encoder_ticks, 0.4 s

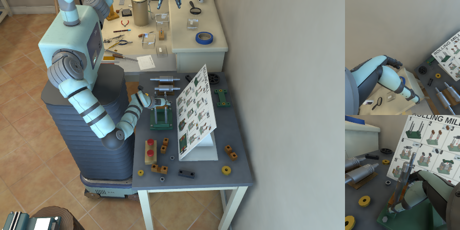R joints 35 35 -75 110 17 -59 118, 357 11 68, -4 52 -85, 100 9 1, 71, tips 13 -1 105, 17 83 106, 3 83 106. L joints 109 86 -68 127 126 -110 111, 395 231 515, 0 0 -100, -98 -18 0, 81, tips 13 10 103, 18 -89 104, 3 -90 105. Torso joints 340. Base. Camera 469 -977 1113, -3 66 -75, 100 5 0
2447,2452,1194,3304,2238,1377,3391,71,13,-1,105,17,83,106,3,83,106,3286,3029,1272,3488,3477,795,3307,81,13,10,103,18,-89,104,3,-90,105,340,0,0,2048

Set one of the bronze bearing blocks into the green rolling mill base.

2444,2449,1194,3297,2233,1383,3390,56,14,29,104,17,66,107,4,71,106,3286,3029,1272,3488,3476,795,3307,81,13,10,103,18,-89,104,3,-90,105,340,0,0,2048
